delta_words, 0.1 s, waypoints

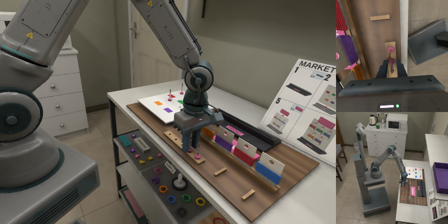R 86 370 486, 0 100 1, -83 0 -56, 24. Base. Camera 409, 2 47 88, 100 -5 0

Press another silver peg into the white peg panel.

R left 1 up 1 tipaway 0 B500500500
